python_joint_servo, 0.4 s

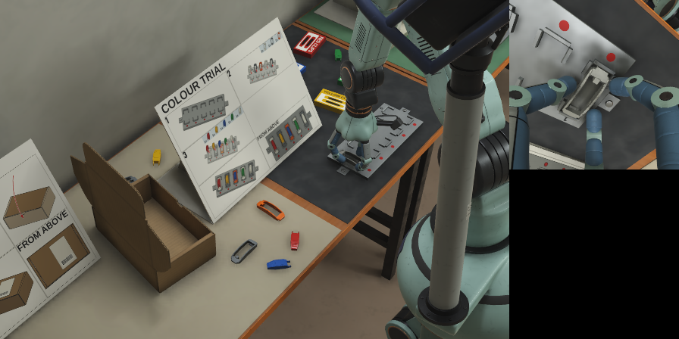R joints 21 30 132 9 13 -123, 310 -128 830, -3 0 -100, -6 100 0, 38, tips 0 -29 146, 22 13 146, -23 13 146. Torso joints 289. Base. Camera -333 1053 2131, 44 -55 -71, -78 -63 0
arm.servo_j([0.360, 0.527, 2.297, 0.155, 0.230, -2.141])
arm.gripper.move(0.038)
arm.move_thumb(0.000, -0.029, 0.146)
arm.move_index(0.022, 0.013, 0.146)
arm.move_middle(-0.023, 0.013, 0.146)
torso.move(0.289)
base.move(0.000, 0.000, 0.000)

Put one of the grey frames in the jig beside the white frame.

arm.servo_j([0.361, 0.494, 2.302, 0.139, 0.258, -2.126])
arm.gripper.move(0.042)
arm.move_index(0.025, 0.015, 0.147)
arm.move_middle(-0.025, 0.014, 0.147)
